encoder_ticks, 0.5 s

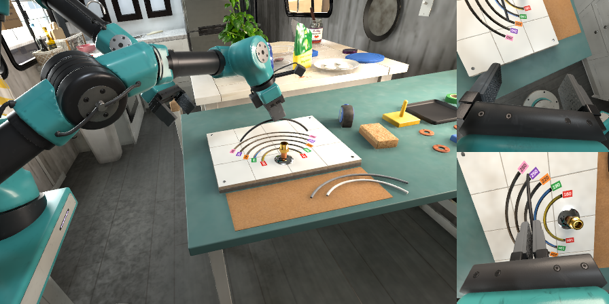R joints -30 70 43 -34 61 -136, 840 104 1006, 39 -3 -92, -6 -100 1, 5. L joints -14 18 120 16 10 141, 566 144 1049, 51 -46 -73, -56 -82 12, 94. Camera 572 -525 1327, 14 83 -54, 97 -23 -10
1710,2844,2538,1660,2738,503,5,1889,2250,3413,2235,2163,3654,94

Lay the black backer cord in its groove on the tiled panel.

1716,2845,2576,1647,2703,524,7,1890,2250,3412,2235,2163,3654,94
